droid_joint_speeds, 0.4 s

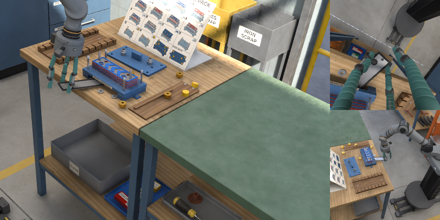R joints 22 11 52 93 -19 55 -117, 490 -264 887, -20 7 -98, -93 29 22, 65. Torso joints 819. Base. Camera -370 -1475 1812, 64 52 -57, 68 -73 10

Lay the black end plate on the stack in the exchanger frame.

[0.12, -0.09, 0.12, -0.31, -0.13, 0.16, -0.41, 0.60, 0.000, 0.000, 0.000, 0.000]
